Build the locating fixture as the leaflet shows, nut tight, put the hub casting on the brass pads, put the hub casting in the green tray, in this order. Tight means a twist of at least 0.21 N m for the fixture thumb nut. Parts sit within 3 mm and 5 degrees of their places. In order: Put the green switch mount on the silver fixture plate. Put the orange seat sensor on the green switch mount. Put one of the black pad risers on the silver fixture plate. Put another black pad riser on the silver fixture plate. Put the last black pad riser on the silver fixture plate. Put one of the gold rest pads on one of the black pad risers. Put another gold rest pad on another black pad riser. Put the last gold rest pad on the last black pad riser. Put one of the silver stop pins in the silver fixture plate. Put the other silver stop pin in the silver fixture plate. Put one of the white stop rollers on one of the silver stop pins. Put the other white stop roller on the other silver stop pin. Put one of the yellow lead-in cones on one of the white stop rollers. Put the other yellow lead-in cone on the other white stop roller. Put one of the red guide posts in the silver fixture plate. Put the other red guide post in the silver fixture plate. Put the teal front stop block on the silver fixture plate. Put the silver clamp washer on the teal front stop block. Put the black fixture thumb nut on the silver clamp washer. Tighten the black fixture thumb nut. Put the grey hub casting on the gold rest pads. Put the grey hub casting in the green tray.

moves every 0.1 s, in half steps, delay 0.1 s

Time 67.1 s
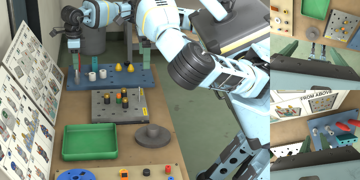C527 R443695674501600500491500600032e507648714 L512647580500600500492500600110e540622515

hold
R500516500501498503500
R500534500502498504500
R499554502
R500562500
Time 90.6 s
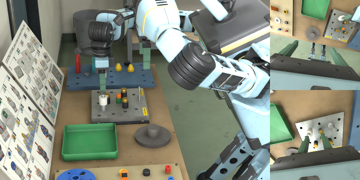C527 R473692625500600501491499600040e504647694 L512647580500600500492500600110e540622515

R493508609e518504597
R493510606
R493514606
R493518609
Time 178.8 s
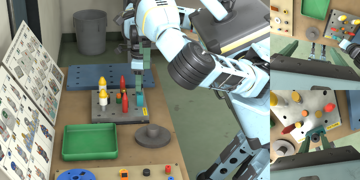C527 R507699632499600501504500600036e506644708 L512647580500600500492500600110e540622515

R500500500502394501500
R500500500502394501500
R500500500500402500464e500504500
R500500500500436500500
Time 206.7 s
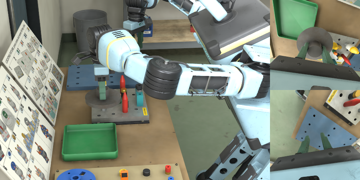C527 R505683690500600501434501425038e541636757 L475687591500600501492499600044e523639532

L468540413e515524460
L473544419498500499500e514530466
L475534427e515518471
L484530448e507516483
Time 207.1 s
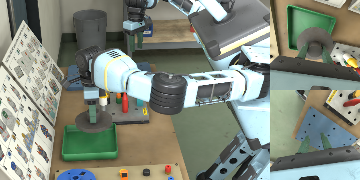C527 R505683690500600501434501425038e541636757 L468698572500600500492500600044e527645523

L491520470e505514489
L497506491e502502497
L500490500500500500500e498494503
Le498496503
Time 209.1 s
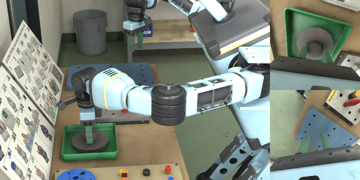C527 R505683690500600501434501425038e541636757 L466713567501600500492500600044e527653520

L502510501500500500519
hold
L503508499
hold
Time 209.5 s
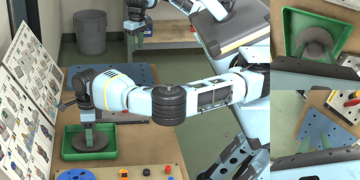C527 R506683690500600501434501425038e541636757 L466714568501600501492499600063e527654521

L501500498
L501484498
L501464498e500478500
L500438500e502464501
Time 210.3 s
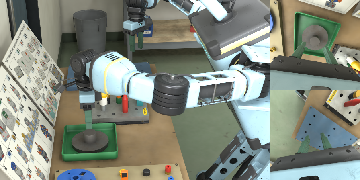C527 R506683690500600501434501425038e541636757 L466695567501600500492500600063e528646521

L500460500
L500480500
hold
hold
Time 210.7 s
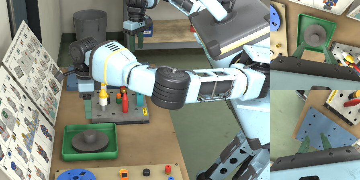C527 R505683690500600501434501425038e541636757 L466687567501600500492500600063e528641522

hold
hold
hold
L498502499
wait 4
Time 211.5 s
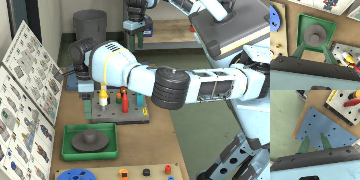C527 R505683690500600501434501425038e541636757 L466688567501600500492500600063e528641522

hold
hold
hold
hold
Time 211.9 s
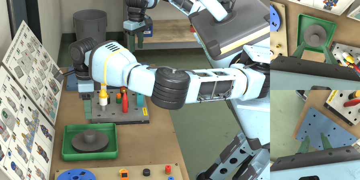C527 R505683690500600501434501425038e541636757 L466688567501600500492500600063e528641522

hold
hold
hold
hold
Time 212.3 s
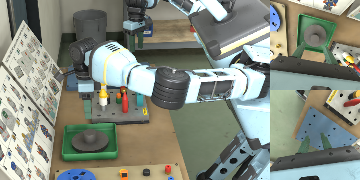C527 R505683690500600501434501425038e541636757 L466688567501600500492500600063e528641522

done
